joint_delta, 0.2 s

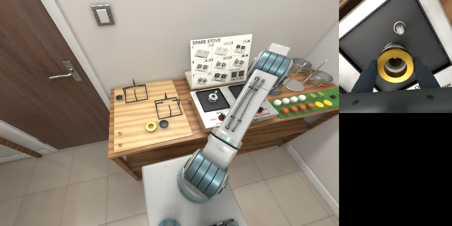R joints 51 55 0 59 0 66 -20, 484 -517 131, 0 0 -100, -51 -86 0, 56. Torso joints 546. Base. Head -14 54. Camera -6 133 727, 57 -14 -81, -24 -97 0

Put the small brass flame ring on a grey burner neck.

R499502500503500494501490
